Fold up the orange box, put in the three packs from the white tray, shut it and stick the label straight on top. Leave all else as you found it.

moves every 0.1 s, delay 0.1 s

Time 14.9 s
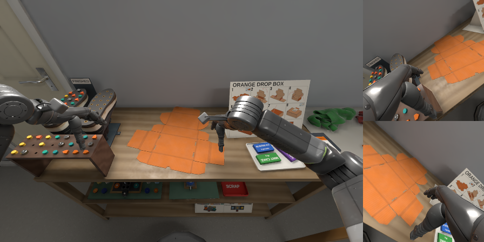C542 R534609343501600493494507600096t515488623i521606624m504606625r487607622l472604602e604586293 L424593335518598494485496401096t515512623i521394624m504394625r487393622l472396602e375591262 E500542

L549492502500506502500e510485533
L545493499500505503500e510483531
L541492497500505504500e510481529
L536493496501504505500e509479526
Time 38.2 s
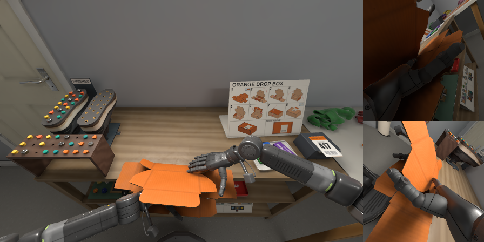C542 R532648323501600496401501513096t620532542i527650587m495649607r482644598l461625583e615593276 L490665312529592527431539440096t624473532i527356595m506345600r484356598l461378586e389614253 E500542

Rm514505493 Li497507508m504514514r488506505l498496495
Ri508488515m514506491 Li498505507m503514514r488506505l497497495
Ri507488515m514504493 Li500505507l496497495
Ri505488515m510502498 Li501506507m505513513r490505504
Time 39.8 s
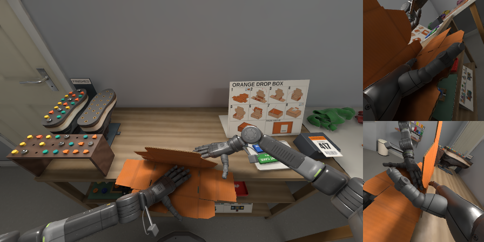C542 R532645333481597484402483513096t620532542i525639601m503653603r482644598l461625583e611595280 L490665312529592526430538440096t624473532i528355594m505345600r480354596l460372579e389614255 E500542

R500504515505501504500i501505495m501502498 Li496506508m498514514r500507508
R500503512504501502500i504502499m500503496 Lr503507508
R500502510503500501500i505499502 Li499507508m500514514r505507507
R500502508503500500500m500502497 Li500504504m502514513r507504504
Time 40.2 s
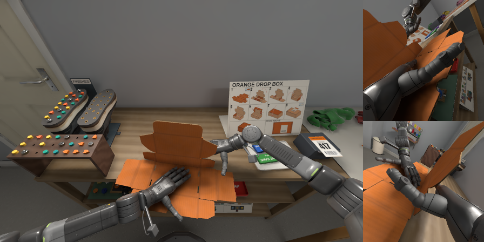C542 R532646338477597491403478512096t620532542i525645594m504654602r482644598l461625583e609597280 L491665312529592526430539441096t624473532i526356597m503346601r480355598l460377585e389614254 E500542

R500501507503500500500 Li501500499r507502502
R500502506i500499501m500502497 Li501498497m502513512r507503503
R500502505501500501500 Li500500499m500513513
R500503506 Li498503503m498513513r503505505
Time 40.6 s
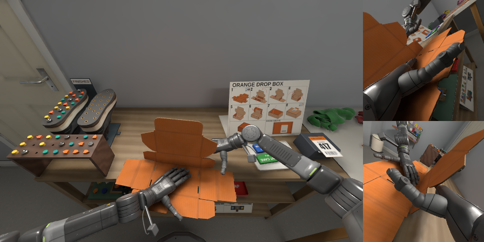C542 R531647340476597494403477511096t620532542i527644597m504653603r482644598l461625583e609597280 L490665312529592526430538440096t624473532i528354594m507345600r485354596l460377585e389614254 E500542

R501503506501500501500 Li496506506m495512513r500507507
R500502506502500501500 Li495507509m493513513r498508508
Li495506508m492513513r497509510
Lm493514514r497509510
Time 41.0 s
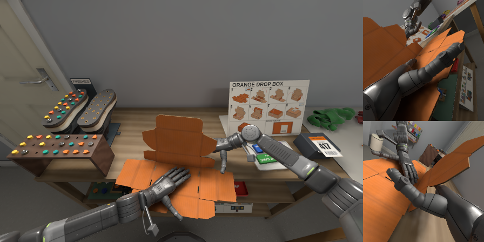C542 R531648342475597496404475511096t620532542i527643597m504653603r482644598l461625583e608598281 L491665312529592525430538440096t624473532i526355595m504345600r482355596l460377585e389614254 E500542

Li498508509m494514514r499508509
Li501509509m497514514r502509509
Li504506506m499512512r505508509
Li506503503m501510510r507507507
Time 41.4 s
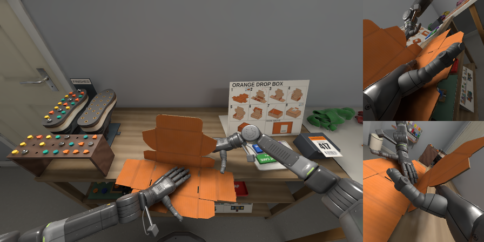C542 R531648343475597496404475511096t620532542i526643597m504653603r482644598l461625583e607598281 L491664312529592526430539441096t624473532i525357598m502347603r480356599l460377585e389614255 E500542

R500501502 Li507503502m502507507r508506506
R500501503 Li506502501m501506506r507502502
Li503503502m499506506r504503502
Li500504504m496507507r501503503
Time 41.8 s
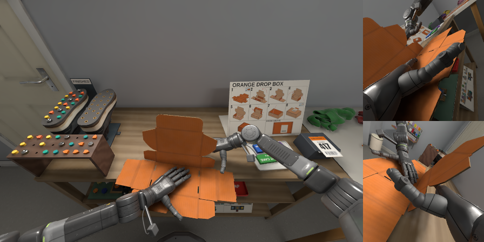C542 R531648343475597496404475511096t620532542i526643597m504653603r482644598l461625583e607598281 L490665312529592526430538440096t624473532i530355594m508344599r486353596l460377585e389613254 E500542

Li496506508m493510510r497505505l500501500
Li494505507m490513513r495507508l500500499
R501501501 Li493505507m489512512r494510510
R514501502 L495502492i494508509m490510511r495510510l501500500
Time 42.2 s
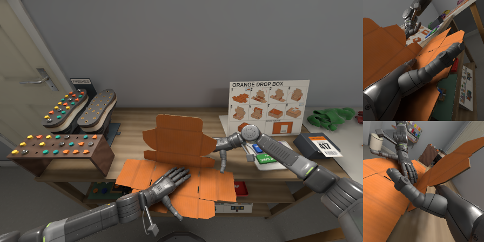C542 R531648343475597496404475511096t620532542i526643597m504653603r482644598l461625583e607598281 L491665312529592525430538440096t624473532i526355595m503345599r481354595l460377584e389614254 E500542

R531501502 L491491483i498510511m493509510r499509510
R546499500500505500500 L484479478494500506500i504506507m499508510r504506508
R553499494500510501500e529487471 L479469480494503506500i510501501m506506507r510503504l500500501
R551498488501515502500 L472463489494507508500i511496494m512500500r510497497
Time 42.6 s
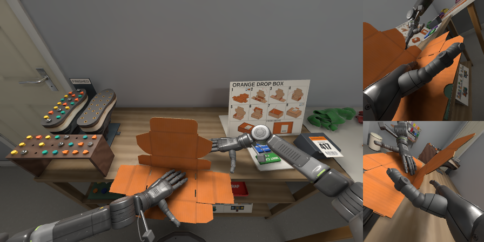C542 R544648343474597497404475515096t620532542i526643597m504653602r482644598l461625583e611597277 L486659305525594522428533439096t624473532i524362603m498353609r480361604l461377584e386610252 E500542

R543498485501518502500 L466464498494509509500i503495494m507495494r502495494
R536499484500519502500 L461464505494511510500i497497496m501494493r497495494
R530499486500518503500 L461466507493511509500m497495495
R520499491500512502500 L463467507493511508500i497500500
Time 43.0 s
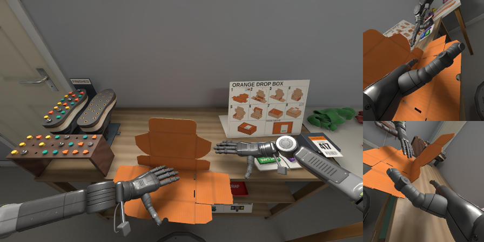C542 R561647338471596504411472537096t620532542i526643597m504653602r482644598l461625583e623591262 L473645305515598512418520447096t624473532i529357597m506348604r484356598l460377585e374591260 E500542

R509499496 L467470506494510507500
L472475505495508506500m500500499
L478480504496506505500m500499498
L487488502497504503500m500498497
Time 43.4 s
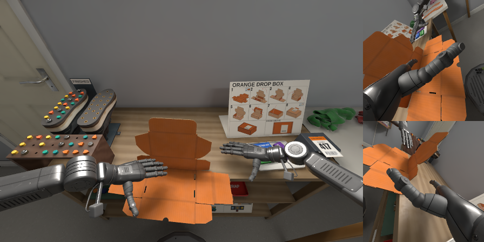C542 R565647336471595506415471543096t620532542i526643597m504653602r482644598l461625583e627588256 L460635307507600504410508456096t624473532i527357597m504347604r483356598l460377585e367573260 E500542

L494494500m500495494
hold
Lm500497496
Lm500501500
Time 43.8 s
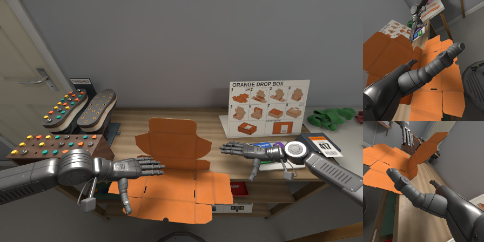C542 R565647336471595506415471543096t620532542i526643597m504653602r482644598l461625583e627588256 L458632307505600502409506459096t624473532i527357597m504344599r483356598l460377585e366570259 E500542

Lm500502502
Lm500502502
R499499499
hold
R500499499
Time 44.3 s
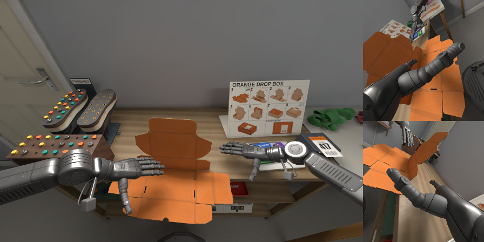C542 R564647336471595506415471543096t620532542i526643597m504653602r482644598l461625583e627588256 L458632307505600502409505459096t624473532i527357597m504346601r483356598l460377585e366570259 E500542

hold
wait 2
B498498500
B489493500
L500499500 B476484500
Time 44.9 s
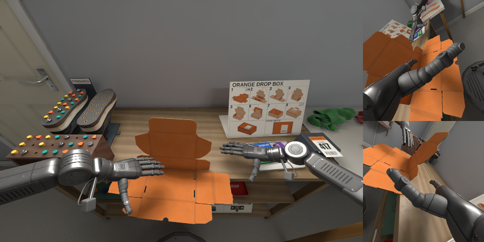C542 R565647335471595506415471543096t620532542i526643597m504654602r482644598l461625583e627588256 L458633306505600502409506459096t624473532i527357597m504346601r483356598l460377585e367570259 E500542

B463475500
B456469500
B453468501
L501500500500500501500 B456470501
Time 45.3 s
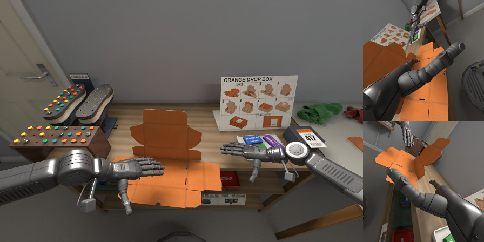C542 R565647335471595506415471543096t620532542i526643597m504654602r482644598l461625583e626587258 L458632306505600502409506459096t624473532i527357597m504346601r483356598l460377585e365570262 E500542

B465477501
B479486500
L496501505
hold
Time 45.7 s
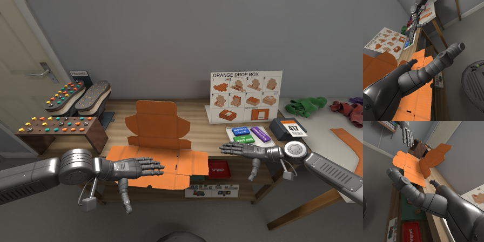C542 R564647337470595507415470543096t620532542i526643597m504654602r482644598l461625583e625588259 L457632308504600503409505459096t624473532i527357597m504346601r483356598l460377585e365571262 E500542

hold
hold
hold
hold
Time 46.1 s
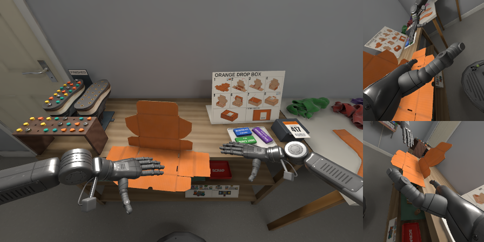C542 R565647335471595506415471543096t620532542i526643597m504654602r482644598l461625583e627588255 L458633306505600502409505459096t624473532i527357597m504346601r483356598l460377585e367570259 E500542

hold
hold
hold
R494497491499502497500 L501502514500505501500t495513527i496526521m500537523r504540523l507513513
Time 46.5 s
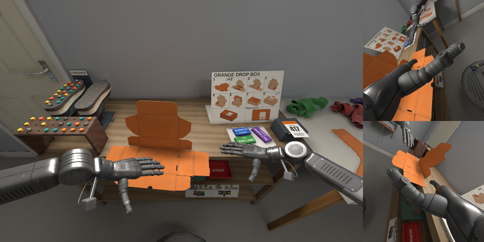C542 R565647336471595506415471543096t620532542i526643597m504654602r482644598l461625583e627588256 L458632307504600502409505459096t624473532i527357597m504346601r483356598l460377585e366570260 E500542

R489494481499503495500 L503503528500510501500t477526557i494555528m500557524r505548524l512526521
R485493473498504494500 L505505540499514501500t448528573i495551522m500550516r504540515l510525518
R484492472498505493500 L506506545499516502500t419516562i498532507r501518503l505515509
R483492469497505492500 L506506547500517502500t415501536i500509501m500510500r500512500l501506503
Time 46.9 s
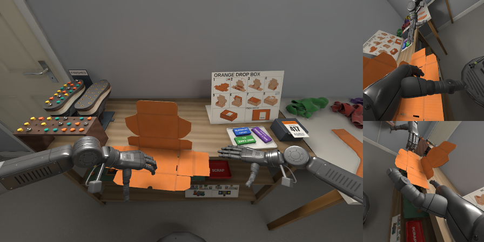C542 R561645328477597506415477547096t620532542i526643597m504654602r482644598l461625583e630583253 L459634318503600501404503472083t587503601i521409625m504402626r488403621l471402606e370573267 E500542

R482491468498505492500 L506506548500518502500i500504500m500510499r500511500l501507503
R481491467497506492500 L505506547500517502500t474493502m500510500r500505500
R480491467497506492500 L506507545500517502500t493492499m500505500r500503500l501505501
R480492468498506493500 L504512538500514502500t498492499m500503500
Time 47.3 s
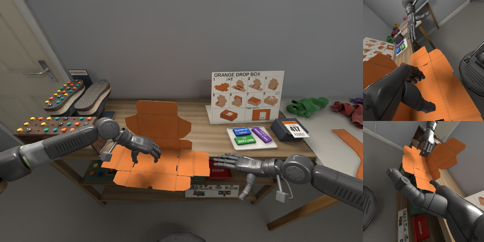C542 R554642315489599504417489554096t620532542i526643597m504654602r482644598l461625583e633576249 L461637336500600500400500495069t516498625i521416625m504414625r488414621l472411609e381578283 E500542

R478495469498507494500 L503519528500511502500t500498500i500503500m500502499
R475498472498508496500 L501523515t501485500i500509500m500506499e517508512
R472500474499508497500 L500522506t500496500i500501500m500501500e509506505
R470502475500509499500 L498515505501500500500t499500500i500496501m500498501
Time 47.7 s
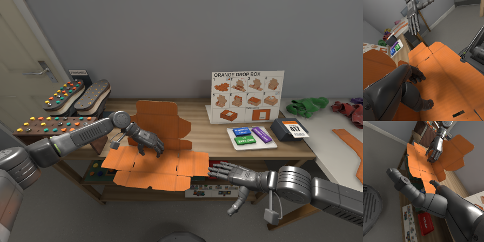C542 R545641303496600502422496562096t620532542i526643597m504654602r482644598l461625583e632577248 L462644346498600499400498508052t516487625i521421625m504418625r488415621l473417611e392582292 E500542

R469503477500509499500 L499506508t499505500i500494500
R475504483500508500500 L500500512
R485502491 L500498513
L500498509
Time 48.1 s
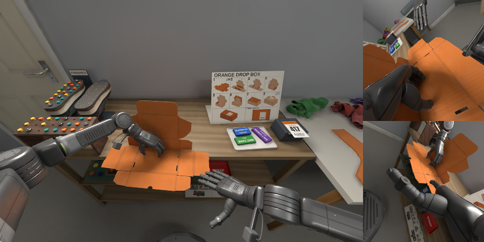C542 R535642296497600502429497571096t620532542i526643597m504654602r482644598l461625583e627590249 L462647350498600500400498508060t515490625i521416625m504416626r488415621l473417611e394584294 E500542

hold
hold
hold
R484505498500503500500 L499500504
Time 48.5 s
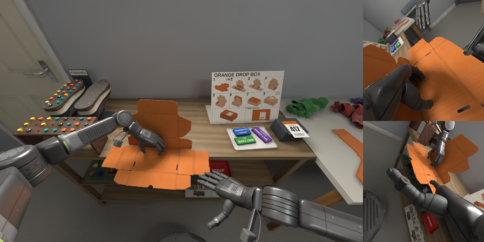C542 R534642295497600502429497571096t620532542i526643597m504654602r482644598l461625583e627591249 L462647351498600500400498508060t515490625i521416625m504415626r488415621l474417611e396584295 E500542

R468510496501507500500 L500500508
R453514494501510501500 L500499512
R449515494502511501500 L500499513l499496498
R447517493504508503500e446553497 L499499512l499496498
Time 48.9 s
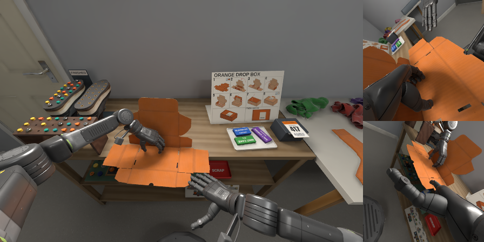C542 R522647294497600503437496577096t620532542i526643597m504654602r482644598l461625583e617606250 L462647355498600500400499508060t515490625i521416625m504415626r488415621l474417611e398584297 E500542

R446518491507505505500e450543490 L500499510
R448518490509503506500e456533484
R449517490510502507500e458527480
R453516491510502506500e462521480
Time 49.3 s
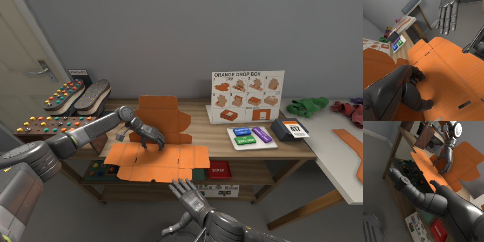C542 R501654291491599513443485581096t620532542i526643597m504654602r482644598l461625583e597624247 L462647358498600500400499508060t515490625i521416625m504415626r488415621l474416611e401584299 E500542

R457515491509501506500
R464512493507501505500 Ll499497499
R472509494506500504500 L501500500
R484505497
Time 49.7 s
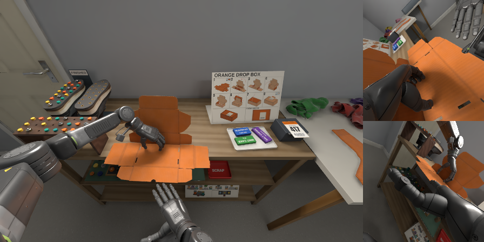C542 R485659289485596523446472579096t620532542i526643597m504654601r482644598l461625583e583632240 L462647358499600500400499508060t515490625i521416625m504415626r488415621l474417611e401584299 E500542

hold
hold
hold
hold
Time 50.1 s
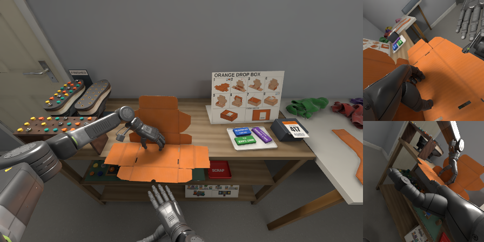C542 R482660288483595525446470579096t620532542i526643597m504654601r482644598l461625583e580633238 L462647358498600500400498508060t515490625i521416625m504415626r488415621l474417611e401584299 E500542

L500499500
R502499500
hold
hold
hold
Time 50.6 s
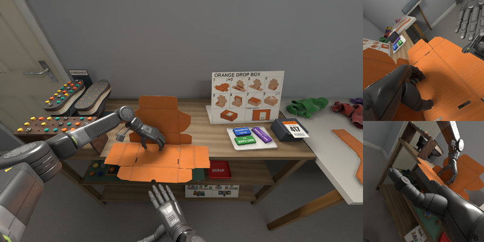C542 R482660288483595525446470579096t620532542i526643597m504654601r482644598l461625583e580633238 L462647358498600500400498508060t515490625i521416625m504415626r488415621l474417611e401584299 E500542

R499504502501500502500 L503500495500498500500
R498510503503499502500 L506501490501496500500
R497515504504498503500 L505505491
R495516504504497503500 L502508496
R495517505504497504500 L501510499
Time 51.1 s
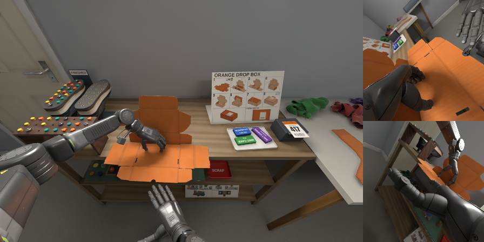C542 R481664289481594528446466577096t620532542i526643597m504654601r482644598l461625583e581632238 L464648356499600501400498504060t515490625i521416625m504416625r488415621l474417611e399584297 E500542

R495517505504497503500e501500502 L500513499499500501500
R497514505503497503500
R497510504502498502500 Lm499498501
R499506504 Li500498501
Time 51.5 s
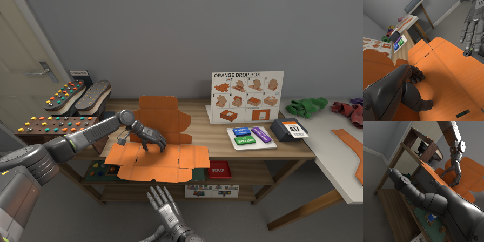C542 R479670292476591532444460573096t620532542i526643597m504655601r482644598l461625583e581632239 L464648357500600501400500504059t515491625i521417625m504417625r488415621l474417611e399585298 E500542

Lt501499500m499497501
hold
L499513499i500497501m499496501
hold
